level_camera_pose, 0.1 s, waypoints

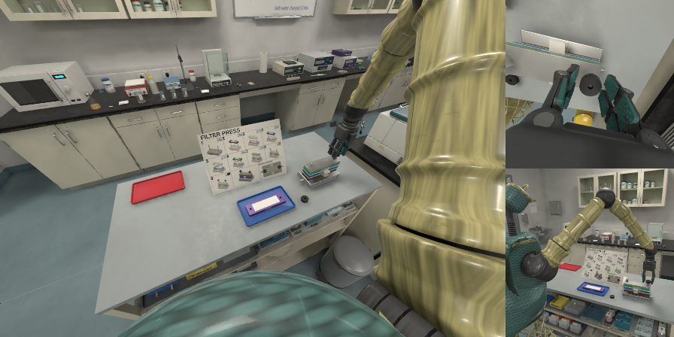R 429 535 677, 0 100 -1, 94 0 34, 46. Base. Head -14 44. Camera 686, 0 70 72, 100 0 0
R607634419500600499594500534046 B500500500 E500500

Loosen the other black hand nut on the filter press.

R607634419500600499585500552006 E503500
